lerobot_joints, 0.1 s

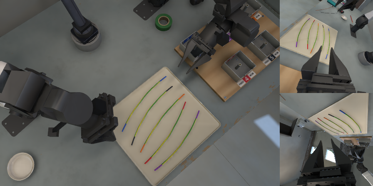R joints 25 -29 132 30 83 -33, 332 -177 942, 60 41 -69, -76 56 -33, 28. L joints 6 5 128 38 29 114, 343 102 931, -1 -88 -48, -98 -10 19, 28. Camera 444 -183 1552, -21 21 -95, 71 70 0
{"right_j1.pos": 25.1, "right_j2.pos": -28.5, "right_j3.pos": 131.9, "right_j4.pos": 30.4, "right_j5.pos": 83.1, "right_j6.pos": -33.4, "right_grip.pos": 38, "left_j1.pos": 5.7, "left_j2.pos": 4.7, "left_j3.pos": 127.5, "left_j4.pos": 37.9, "left_j5.pos": 29.0, "left_j6.pos": 113.7, "left_grip.pos": 37}

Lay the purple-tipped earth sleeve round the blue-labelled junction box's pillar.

{"right_j1.pos": 22.2, "right_j2.pos": -13.3, "right_j3.pos": 121.7, "right_j4.pos": 31.2, "right_j5.pos": 80.7, "right_j6.pos": -40.1, "right_grip.pos": 38, "left_j1.pos": 7.8, "left_j2.pos": 12.3, "left_j3.pos": 115.2, "left_j4.pos": 43.6, "left_j5.pos": 37.3, "left_j6.pos": 112.0, "left_grip.pos": 37}
